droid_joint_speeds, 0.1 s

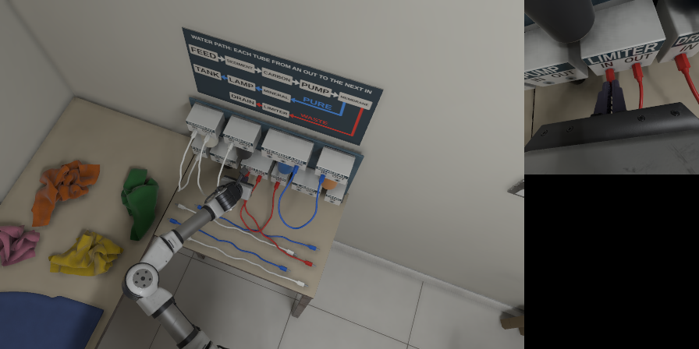R joints -64 108 106 99 103 34 -41, 890 136 85, 68 -8 -72, -12 -99 0, 4. Torso joints 546. Base. Camera 302 -86 1535, 39 10 -91, 24 -97 -1

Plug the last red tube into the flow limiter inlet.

[-0.23, 0.06, -0.04, 0.30, 0.16, -0.04, -0.15, 1.00, 0.000, 0.005, 0.000, -0.01]
